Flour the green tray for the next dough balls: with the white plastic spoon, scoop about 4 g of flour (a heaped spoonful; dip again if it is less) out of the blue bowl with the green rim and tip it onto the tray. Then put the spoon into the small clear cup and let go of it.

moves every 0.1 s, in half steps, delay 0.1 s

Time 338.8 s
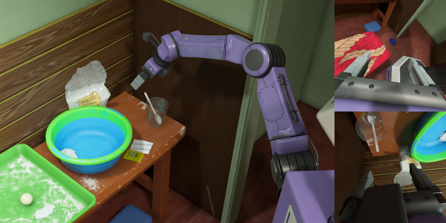C539 R491750600456584531444501417094e573678527 L504777400516557580596473501094e551724297

done
